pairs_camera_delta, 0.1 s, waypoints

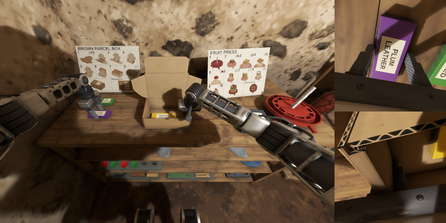R 110 9 638, 0 41 91, -100 0 0, 9. L -397 8 646, 1 71 70, 0 -70 71, 56. Base. Head 0 45. Camera 1281, 0 -71 -71

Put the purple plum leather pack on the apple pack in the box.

R: position x=+1 y=+4 z=+3 rotation rx=-0.9 ry=-0.2 rz=-0.3 grip=-5 | L: position x=+0 y=-1 z=+0 rotation rx=+0.1 ry=+0.1 rz=+0.3 grip=-3 | base forward=+0 left=+0 turn_left=+0.0 | head pan=+0.6 tilt=-0.7
